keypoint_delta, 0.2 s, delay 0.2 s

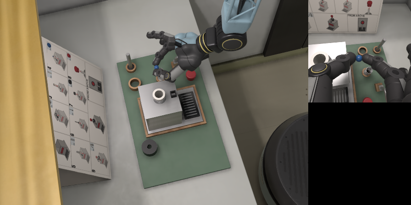R -63 1122 640, -76 65 1, -3 -5 100, 11, tips 0 -20 176, 30 103 172, 0 15 178, -30 102 173. Camera 1307, -6 91 41, 100 7 0

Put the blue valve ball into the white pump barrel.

R512493413487485525491486503t500506498i500493503m500492497r500494503
